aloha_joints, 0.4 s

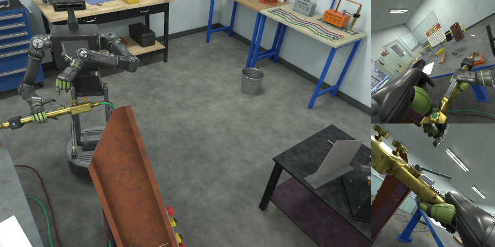R joints 22 24 -23 100 8 -19 26, 631 -137 1019, 77 30 -57, 55 14 82, 0, tips 76 58 100, 20 33 82, 6 28 75, -8 25 73, -19 25 74. L joints 88 25 -67 100 60 -67 41, 544 -32 1181, 21 -23 -95, -78 54 -31, 25, tips 15 -19 124, 15 -74 126, 6 -44 73, -10 -40 65, -21 -39 59. Torso joints 466. Base. Camera 1972 313 2141, -74 18 -65, 18 98 6
[1.540, 0.441, -1.161, 1.751, 1.051, -1.175, 0.717, 0.26, 0.015, -0.019, 0.124, 0.015, -0.074, 0.126, 0.006, -0.044, 0.073, -0.010, -0.040, 0.065, -0.021, -0.039, 0.059, 0.391, 0.417, -0.401, 1.745, 0.133, -0.334, 0.449, 0.00, 0.076, 0.058, 0.100, 0.020, 0.033, 0.082, 0.006, 0.028, 0.075, -0.008, 0.025, 0.073, -0.019, 0.025, 0.074, 0.466, 0.000, 0.000, 0.000]

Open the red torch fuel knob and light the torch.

[1.589, 0.530, -1.213, 1.805, 1.124, -1.213, 0.425, 0.25, 0.015, -0.020, 0.124, 0.015, -0.075, 0.126, 0.006, -0.044, 0.074, -0.010, -0.041, 0.066, -0.021, -0.039, 0.060, 0.390, 0.419, -0.399, 1.747, 0.154, -0.348, 0.473, 0.00, 0.068, 0.079, 0.089, 0.020, 0.031, 0.080, 0.006, 0.029, 0.071, -0.008, 0.025, 0.070, -0.016, 0.025, 0.068, 0.467, 0.000, 0.000, 0.000]
